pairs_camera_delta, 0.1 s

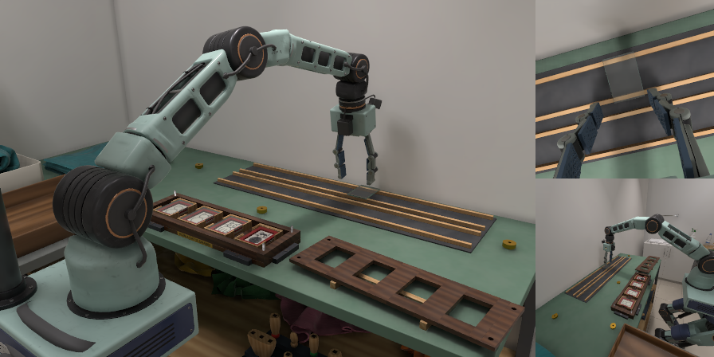R 228 -14 1260, 13 87 47, 79 19 -58, 70. Base. Camera 512, -3 -94 -35

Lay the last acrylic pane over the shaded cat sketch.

position x=+21 y=+4 z=+22 rotation rx=+0.6 ry=+0.1 rz=-0.5
